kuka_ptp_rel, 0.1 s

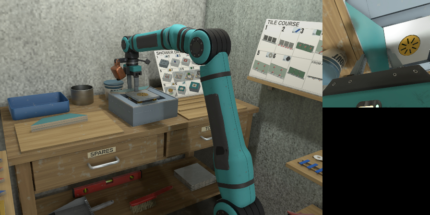R joints -3 17 84 0 83 -90, 811 36 110, -7 0 -100, -100 -5 7, 59. Camera -466 682 517, 79 -51 -34, -53 -85 3

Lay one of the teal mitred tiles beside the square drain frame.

GRIP(74.0)
